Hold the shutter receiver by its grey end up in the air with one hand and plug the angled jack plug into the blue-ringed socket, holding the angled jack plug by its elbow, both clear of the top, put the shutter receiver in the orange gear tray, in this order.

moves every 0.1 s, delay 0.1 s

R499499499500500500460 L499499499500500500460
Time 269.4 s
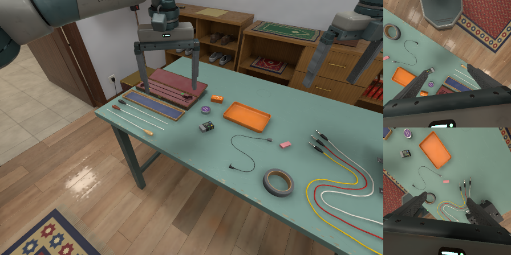C545 R596571360500600500599500513128e631494282 L482578365500600500401500487128e410523321

R500503495501499500460 L501501497501498498460
R501509488501497501460 L503503495502496496460
R503520477502494503460 L507507492503492493460
R505531467503491505460 L510509490504489491460
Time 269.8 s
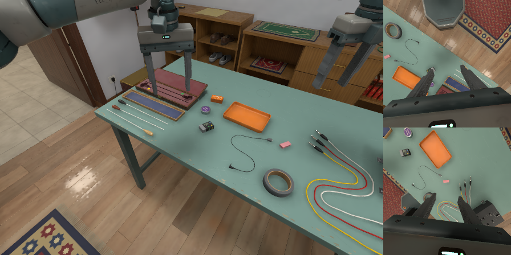C545 R596574357499600501599501515048e634496280 L483579364503600502401503483056e408524320

R506540459505488506480 L513513488505486488468
R507545453505487507500 L515515487506484486500
R506545453505487507500 L515516486506484485500
R505542457504488506500 L515515487506484485500
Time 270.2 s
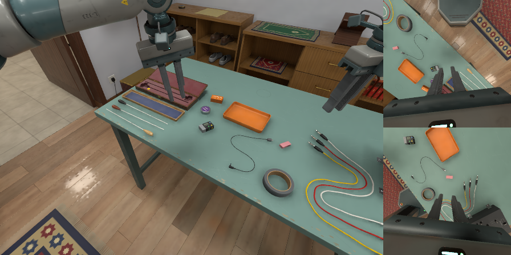C544 R598586346492600506596506527028e645507271 L487583361514599508406516470024e402527320

R504538461504488506500 L514514487506485486500
R502533468503490504500 L512512490505487488500
R499528474502491504500 L510510491505490491500
R498524478501492502500e504601499 L508508492504492492500
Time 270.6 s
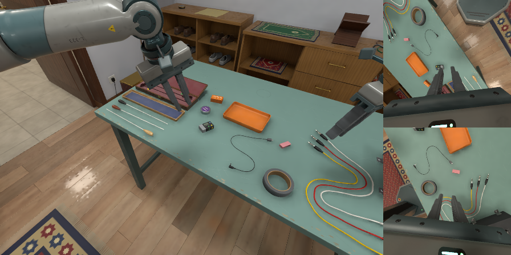C544 R600599334485598510591511540028e658537259 L492588357527595518416532456024e394533318

R497522480501492502500e497591499 L507508493504492493500
R498523478501492501500e495566491 L507508493504491493500
R491531473502489501500e494555484 L510511490506488491500
R482540470502484501500e491554484 L514514487509485489500
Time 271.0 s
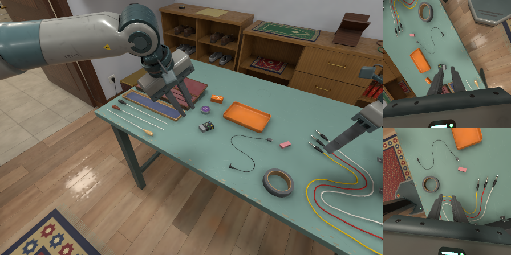C544 R598608327480597510586512550028e658574256 L495592355533591527425542449024e390536317

R469542475502481500500e492535495 L516517485510484488500
R460537485501481499500e496508510 L516516486511484488500
R458527494501484497500e499487523 L514514488510486489500
R463517499500487497500e497484530 L511511490508488491500
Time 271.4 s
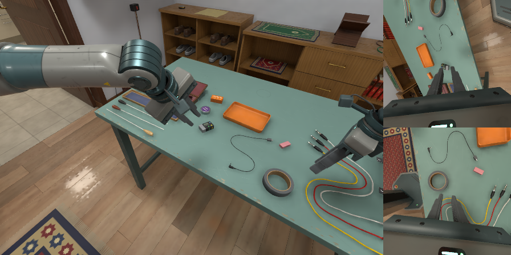C544 R588620321479597508575511565028e655583255 L500597351537583542440556443024e390541318

R469510503500491497500e493495533 L509509491507491493500
R473506505500493498500 L508507492506492495500
R473506506500493498500 L508507492506492495500
R467505509500492497500 L509508492507490495500
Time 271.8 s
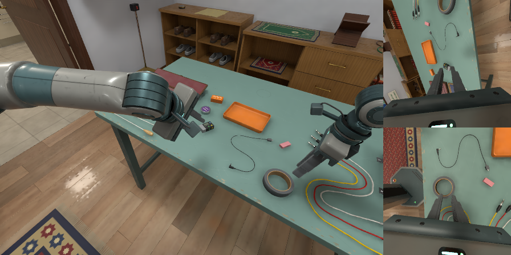C544 R577624322482598505567508574028e652583268 L503600348538576553452565442024e393549320

R458505514500490495500 L511511490509488493500
R448505518499489493500e443543574 L513514489511486492500
R441505522499487492500e440525579 L513514488512486491500
R437505523499487491500e441505579 L513512489511487492500
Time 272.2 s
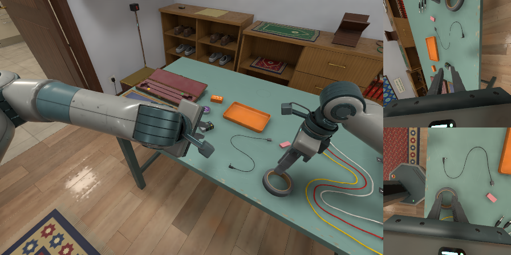C544 R562627328488599502558505581028e637597290 L507605345535566566466575443024e402559323

R436505524500486491500e443489574 L511510490509489493500
R439508522500487492500e447481565 L508506492507491495500
R449516518500489493500e458480549 L504503494
R462523513500492495500e472483532
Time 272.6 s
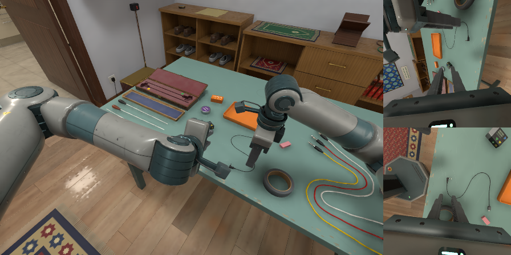C545 R544629335497600500547501588028e623594308 L511607343532558575477581447024e410566324

R478526507e488486516
R490523502e500490505
hold
R500506499 L500499499
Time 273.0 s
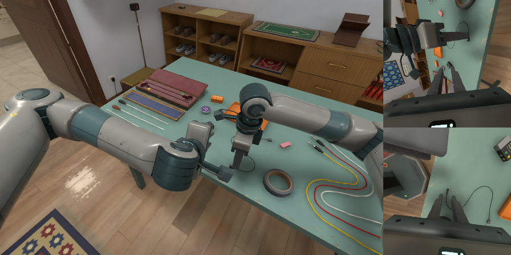C545 R537637338501600500542500591028e616589317 L511608342531557576478582447024e413567325

hold
hold
hold
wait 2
R499499498 L499499498
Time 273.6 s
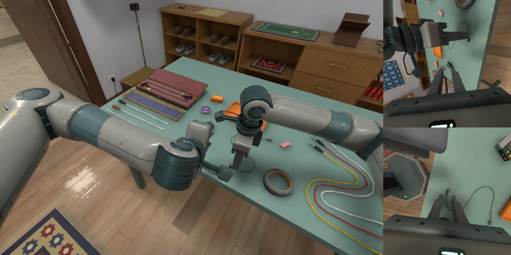C544 R537638338500600500542500591028e617588316 L511608343531557576478582447024e412567325

R499498497 L499498497
hold
L499498498
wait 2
R499503499e500499500
R499508499500499500500e501497500
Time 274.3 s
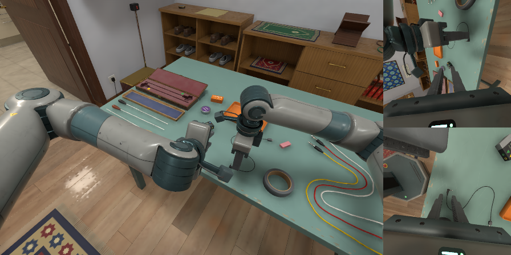C545 R537638338500600500542500591028e617588316 L511607342531557576478582447024e412567325

R499514499e503495500
R499516500e502498499
R499516500e501502498
R499514500e500504498
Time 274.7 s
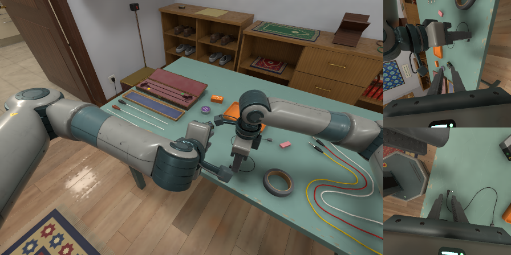C544 R537642337500600500541500591028e618587316 L511607342531557576478582447024e412567325

R499509499
hold
hold
hold
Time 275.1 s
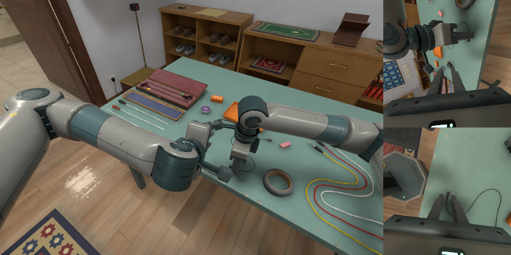C545 R537646338500600500541500591028e618588316 L511607342531557576478582447024e412567325

R499499499500500500472
hold
hold
hold
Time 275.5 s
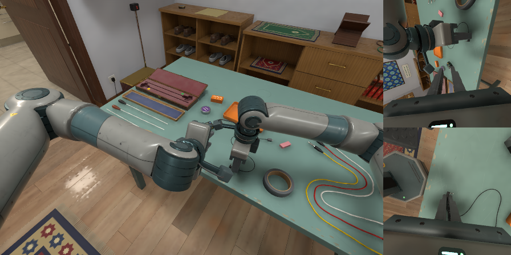C544 R537646338500600500541500591006e618588316 L511607342531557576478582447024e412567325

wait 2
R500491499498500501500
R500482499495500502500 L501499499
R502468502489499505500 L508500498
R505459505483499507500 L518500497e520500504
R510453510476499510500 L535501495e538501507
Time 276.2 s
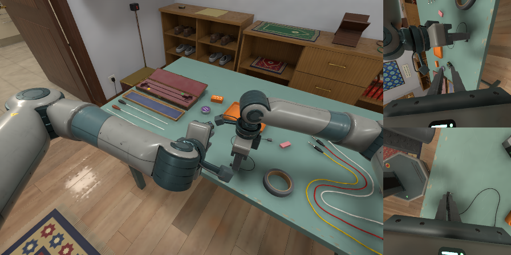C544 R537641338498600495541505591006e619586316 L511607342531557576478582447024e413567325

R513452514472498511500e501476507 L548502494e552499509
R514453515471498512500e499471510 L556504495e561489508
R513456515473498512500e496468512 L555506498e557486506
R510464512479499509500e494474511 L541507504
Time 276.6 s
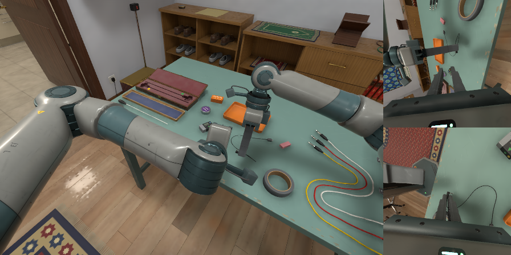C545 R541627342486593466537536586006e620578318 L525609341531557576478582447024e429567327

R507473508485499506500e494480509 L524509508
R503484504491500503500 L510506508
hold
L500500501
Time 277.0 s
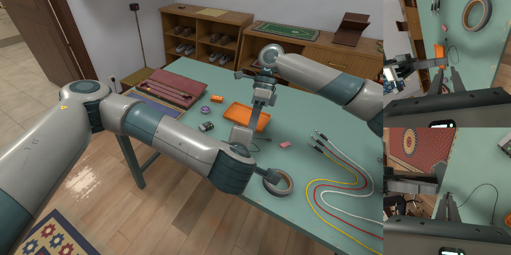C545 R544616346478582447531557576006e618570321 L536612343531557576478582447024e439565328

R500499498500500500500
hold
hold
L501502502
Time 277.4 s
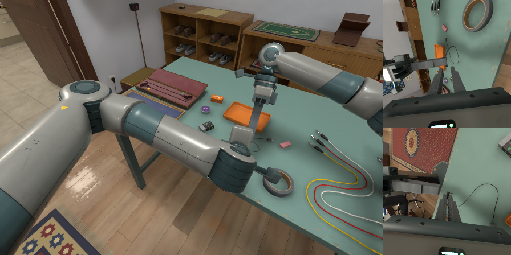C545 R544616346478582447531558576006e618570321 L536612343531557576478582447024e439565328

L502504506
L504507510
L505508511
L505508511
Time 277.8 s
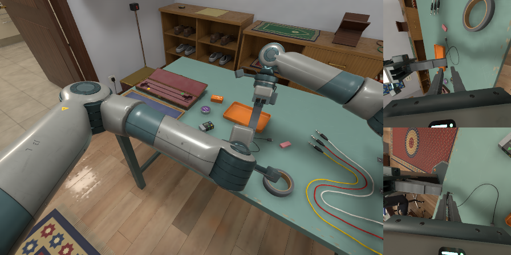C545 R544616346478582447531557576006e618570321 L537613345531557576478582447024e439565328

L504507510
L502504507501500500500
hold
hold
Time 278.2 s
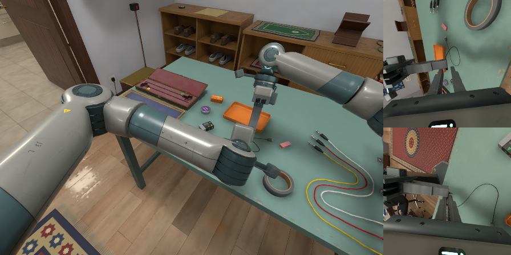C545 R544616345478582447531557576006e618570321 L539616349531557576478582447024e439567327

L500499499500500500476
hold
hold
hold
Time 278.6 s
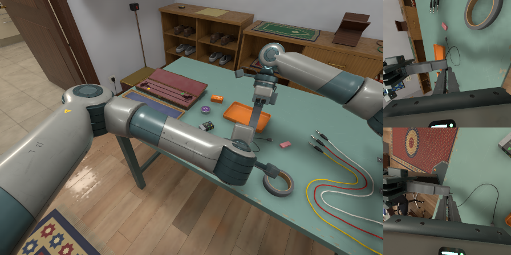C545 R544616346478582447531558576006e618570321 L539616349531557576478582447006e439567327

R499499499
hold
hold
R499499499500500500516
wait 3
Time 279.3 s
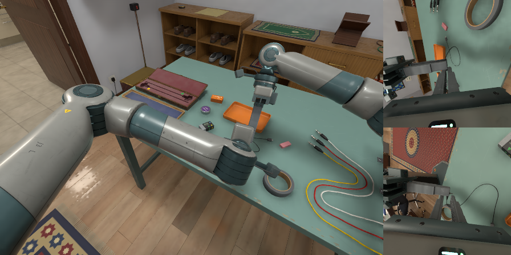C545 R544616346478582447531558575022e618570321 L539616349531557576478582447006e439567327

R502496500
R505491503e501488501
R508486508503496499500e500474504
R507483514508489498500e493462510 L499499498
R499487524512483497500e480461518 L498498498
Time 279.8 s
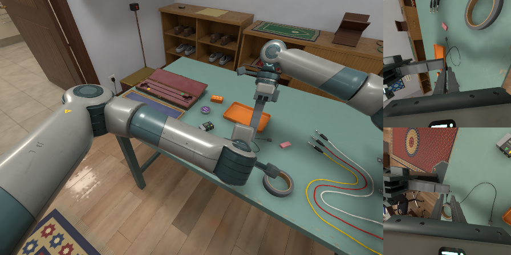C545 R546614347479582447530557577022e618567321 L539616349531557576478582447006e439567327

R486496537513481497500e465471525 L496496498
R475505547513482497534e451484531 L495495499
R468511552512483498500e445493531 L494494499
R463513552513483498500 L495493500
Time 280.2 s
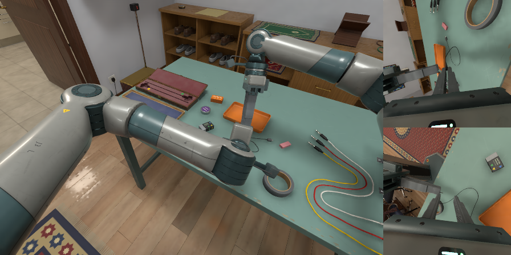C545 R541613362493590457513543589056e606556330 L538615349531557576478582447006e439566327

R460515550514482499500 L495493499
R456516546515480500500 L495493499
R453517542516479501500 L495493498
R449519536517477502500 L495493498
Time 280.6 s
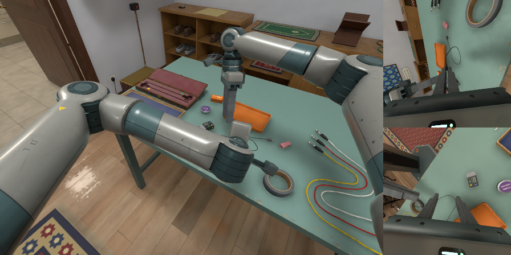C545 R530618376501595469495531595056e592555337 L537613349531557576478582447006e438565327

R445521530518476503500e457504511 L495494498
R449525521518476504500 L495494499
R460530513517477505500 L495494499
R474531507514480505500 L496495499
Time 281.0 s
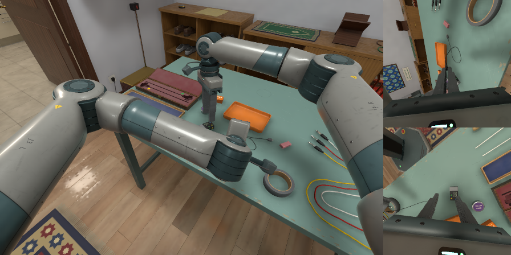C545 R512626387504599490466511594056e577557341 L535611349531557576478582447006e436564328

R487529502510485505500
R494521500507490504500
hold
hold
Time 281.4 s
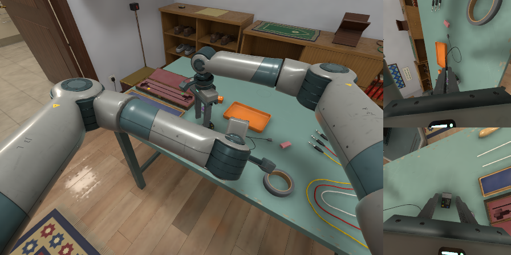C545 R509634388500600500453500588056e579562340 L535611349531557576478582447006e436563328

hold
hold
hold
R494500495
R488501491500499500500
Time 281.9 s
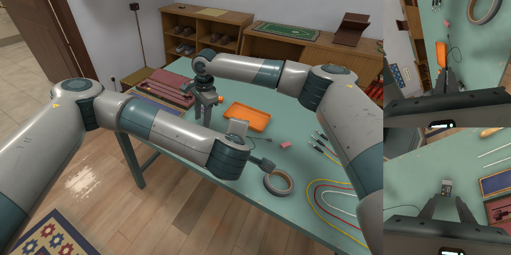C545 R509635388500600500453500588056e580562340 L535611349531557576478582447006e436563328

R479503485
R474503481500498499500
R475503481
R480502484499498499500 L499499499500501499500
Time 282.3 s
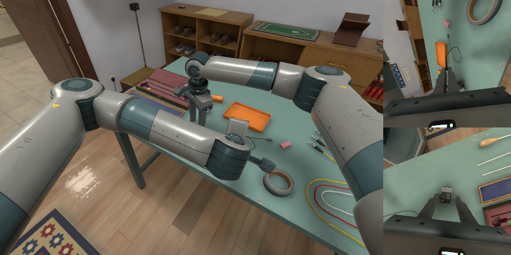C545 R502636383500600500451500587056e577563341 L535611349531557576478582447006e436563328

R487501490
hold
L499499499500500500500
hold
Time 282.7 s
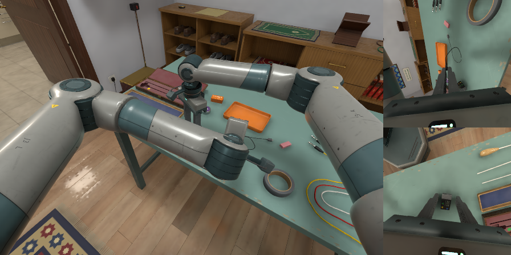C545 R498637380501600499450501587056e573564341 L535611349532557576478582448006e435563328

hold
R500507498501500501500
R500515498
R500521498
R500521499e497511499
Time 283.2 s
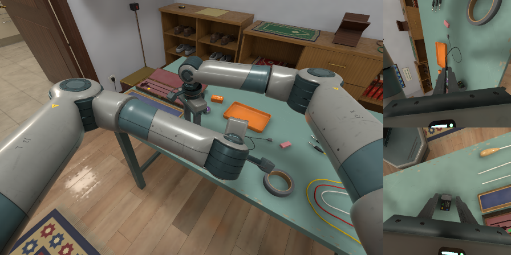C545 R498639380500600500450500587056e574565341 L535611349532557576478582447006e435563328

R499515499e498507499
hold
hold
hold
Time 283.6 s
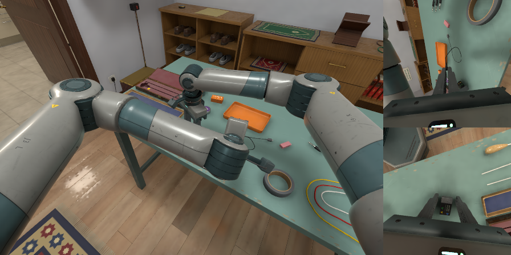C545 R498645380500600500450500587056e573568341 L535611349532557576478582447006e435563328

hold
R499499499500500500460
R499499499500500500460
R499499499500500500462
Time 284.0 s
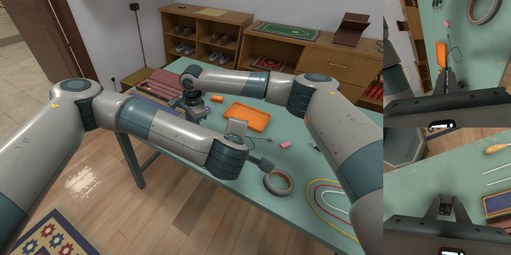C545 R498645380500600500450500587034e573568341 L535611349532557576478582447006e435563328

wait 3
R500491499501504499500
R500481498501508498500
R503471497501516496500
R508468496501523495500
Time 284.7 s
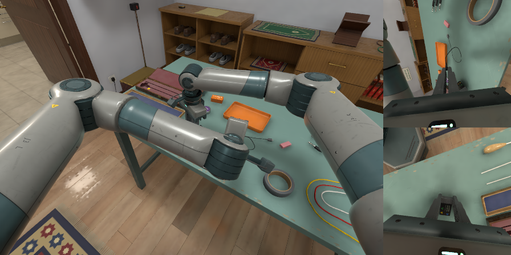C545 R498643380500600501453500588034e573567341 L535611349532557576478582447006e435563328

R514475494500529493500
R519484492499533492500
R522492491498534491500e498493501
R523495490498534491500
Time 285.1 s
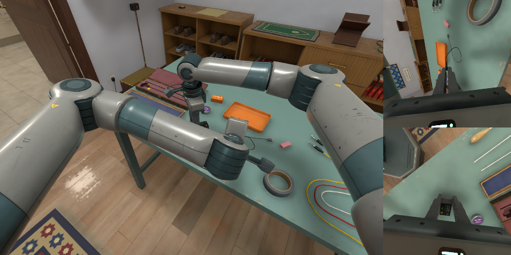C545 R503634378508600499486502599034e574562341 L535611349532557576478582447006e435563328

R524496490498534490500
R524495490498535491500
R524495490498535491500
R523495490497535491500
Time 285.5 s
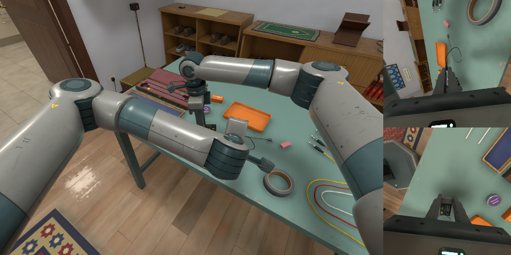C545 R510633376516599493520504598034e575561341 L535611349532557576478582447006e435563328

R523496490496534492500
R523496490495534492500e505499499
R524496491495535493500
R524496490494535493500e512495497
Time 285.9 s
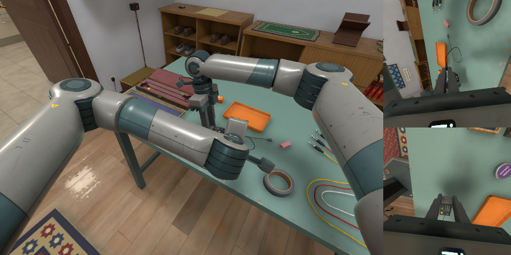C545 R518632373519596482557504582034e577561341 L535611349532557576478582447006e435563328

R524496490494535494500e514493497
R523496490493534495500e516495496
R523496490493534496500e518499496
R523495490492534497500e522503494
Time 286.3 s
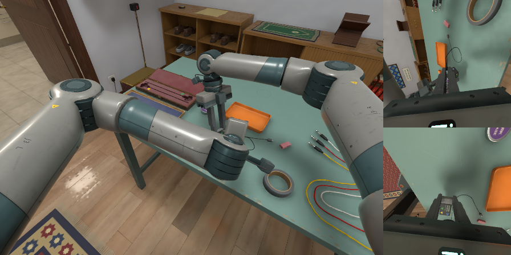C545 R527632369515593466587504548034e584560339 L535611349532557576478582447006e435564328

R523496490491535497500
R523495490491535498500
R523496490491535498500
R523495490491534499500 L500499497
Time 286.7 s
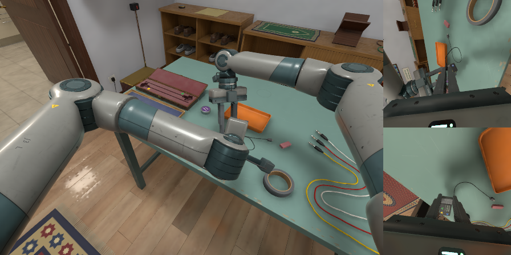C545 R533630367503589455599504515034e591560337 L535611349532557576478582447006e435563328

R523495491491533499500 L503501492
R521496491492531499500 L506505488
R517497493493525499500 L508510491
R512497494495519499500e519500490 L509513498500499500500
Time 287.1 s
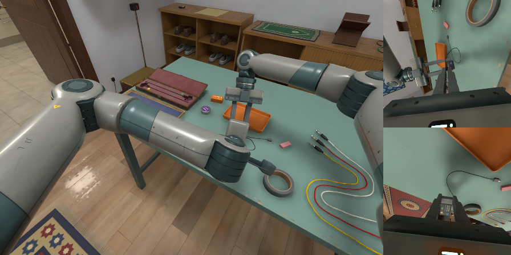C545 R542629364483584448596502473034e605563330 L536612347532557576478582447006e437565327

L507512505
L505509508
L503505506
L501502503
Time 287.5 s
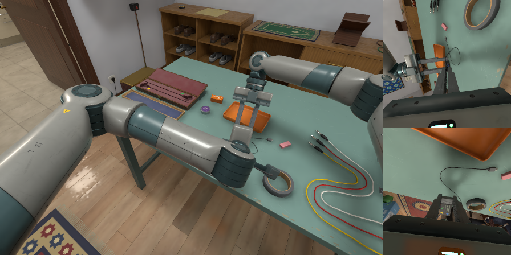C545 R544629363477582448592500461034e608562329 L538616348531557576478582447006e439567327

hold
hold
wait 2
L500502500
L500504501
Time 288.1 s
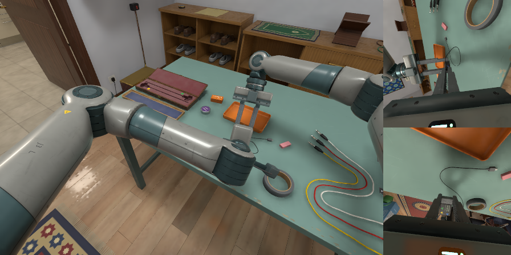C545 R544629363477582448592500461034e608562329 L539616349531557576478582447006e439567327

L501504502
L501503502
L501501502
L500501502
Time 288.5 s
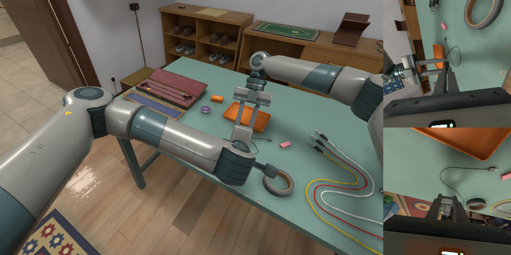C545 R544629363477582448592500461034e608562329 L539618350531557576478582447006e439568327

L500501502
L500501501
hold
L500500500
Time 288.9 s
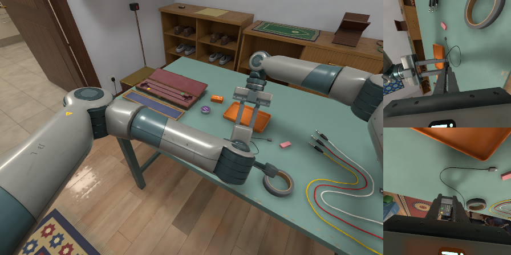C545 R544629363478582448592500461034e608562329 L539619351531557576478582447006e439569327

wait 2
L500501502
L501502503
L501503505
L502504505
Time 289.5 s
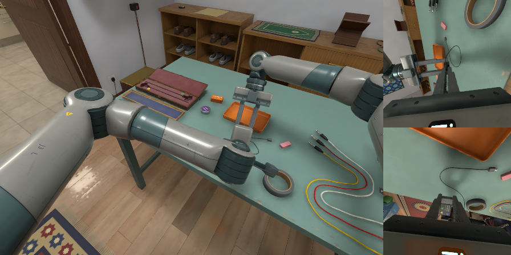C545 R544629363478583448592500461034e608562329 L540619352531557576478582447006e439569327

R499498498499501500500 L502504506
L502504506
L501504506
L501504505
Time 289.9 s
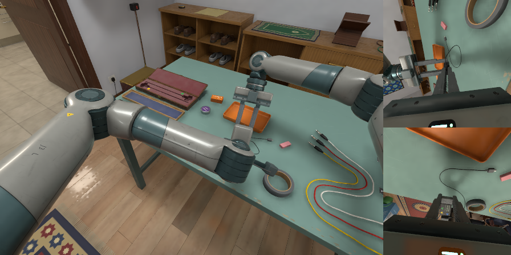C545 R544629363478583449592500461034e608562329 L540620353532557576478582447006e439569327

hold
L500502503
L499500501
L498499499
L498498498
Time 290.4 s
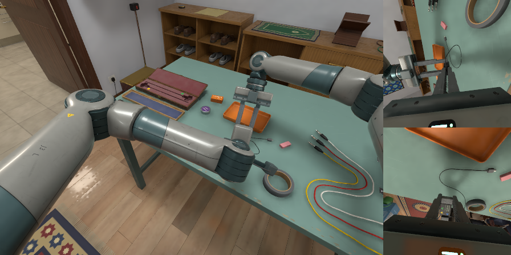C545 R544629363478583449592500460034e608562328 L541620353532557576478582447006e439570327

L498497497
L498497496
L498497496
hold
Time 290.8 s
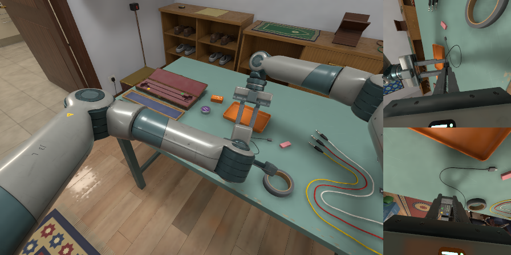C545 R544629363477582448592500460034e608562329 L540620352531557576478582447006e439569327

R500498499
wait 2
L499498498499500500520
hold
L499498498
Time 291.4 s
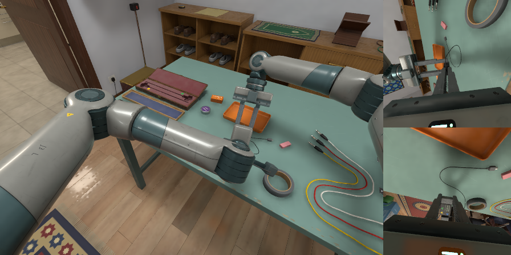C545 R544629363477582448592500460034e608562328 L540620352531557576478582447015e439569327

R499499499
L497496495
L495490488
L490482477
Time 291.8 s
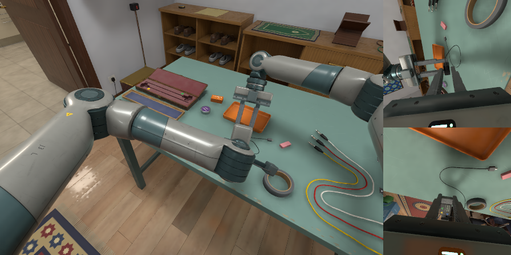C545 R544629363477582448592500460034e608562329 L540619352531558575478582447026e439569327

L486473465
R502498503502500499500 L484471461e502479502
R506498510504501498500 L486474465e504469503
R512498523507502496500 L490482475e506470502
